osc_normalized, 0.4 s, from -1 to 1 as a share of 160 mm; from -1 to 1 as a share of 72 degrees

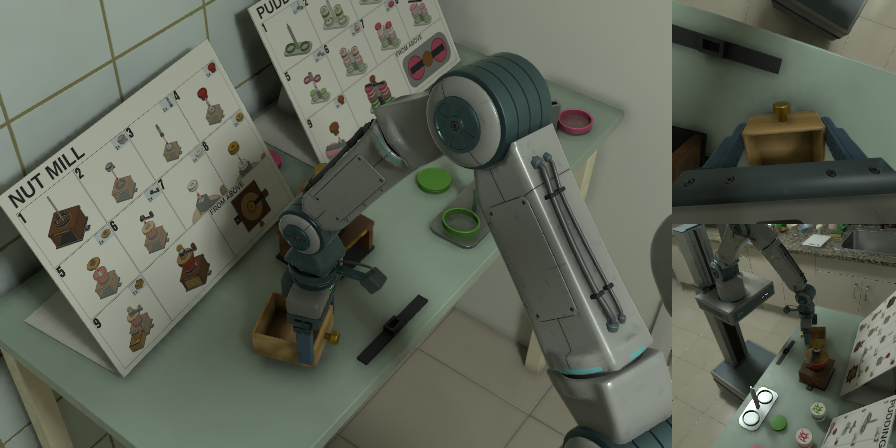R 545 8 48, 0 0 -100, -51 86 0, 86. Camera -113 550 1095, 54 -47 -70, -67 -74 -1

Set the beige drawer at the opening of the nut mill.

[-0.004, -0.122, 0.516, -0.001, 0.000, -0.046, -0.38]
